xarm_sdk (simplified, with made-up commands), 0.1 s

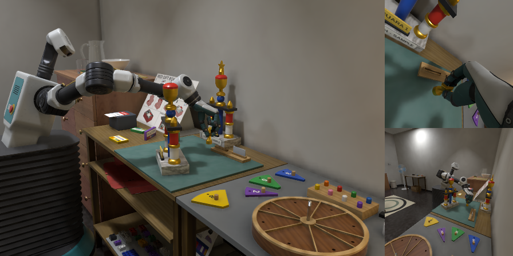R 567 -629 823, -10 -24 -97, 91 -41 0, 2, tips 15 39 124, 23 56 125, 6 56 125, -10 40 61, -21 39 55. Base. Camera -313 -1626 1210, 60 76 -27, 78 -62 0
arm.set_servo_cartesian([567.0, -628.9, 822.6, 179.8, 15.0, 65.9])
arm.set_gripper_position(18)
arm.move_thumb(15.1, 39.1, 124.1)
arm.move_index(23.3, 56.1, 125.3)
arm.move_middle(6.4, 56.0, 124.9)
arm.move_ring(-9.9, 40.2, 61.3)
arm.move_little(-20.7, 39.5, 55.2)
base.move(0.0, 0.0, 0.0)

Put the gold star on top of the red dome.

arm.set_servo_cartesian([544.3, -629.9, 875.8, 180.0, 14.9, 65.8])
arm.set_gripper_position(0)
arm.move_thumb(17.3, 61.4, 114.4)
arm.move_index(21.0, 44.0, 120.5)
arm.move_middle(5.5, 45.2, 119.4)
arm.move_ring(-9.9, 40.3, 59.2)
arm.move_little(-20.7, 39.5, 53.2)
base.move(0.0, 0.1, 0.0)
